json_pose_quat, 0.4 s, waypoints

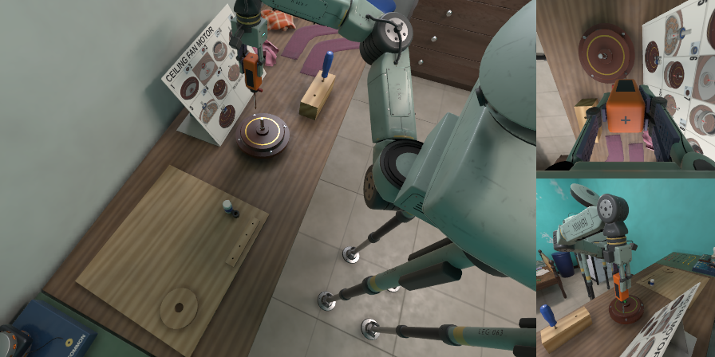R 742 -139 1035, 0 0 -100, 100 9 0, 42. Base. Camera 310 399 1602, 27 -38 -88, -82 -57 -1
{"arm": {"position": [0.742, -0.139, 1.035], "rotation": [0.003, -0.673, -0.740, 0.000], "gripper": 0.042}, "base": [0.000, 0.000, 0.000]}

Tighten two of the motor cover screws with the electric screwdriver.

{"arm": {"position": [0.742, -0.139, 1.024], "rotation": [-0.001, -0.673, -0.740, -0.002], "gripper": 0.032}}
